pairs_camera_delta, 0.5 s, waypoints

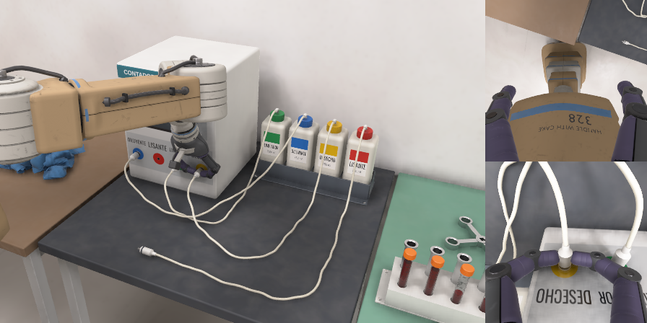R -110 34 1155, 12 65 75, -92 -22 34, 10, tips 0 -15 129, 0 12 130. L -524 -231 772, -2 86 51, 100 5 -5, 126, tips 0 75 146, 0 -74 147. Camera 695, 2 -86 -51

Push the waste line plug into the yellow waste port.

R: position x=-2 y=-8 z=-12 rotation rx=-0.1 ry=-1.7 rz=-1.0 grip=+12 thumb thumb_x=+0 thumb_y=-7 thumb_z=+0 index index_x=+0 index_y=+9 index_z=+0 | L: position x=+0 y=+0 z=+0
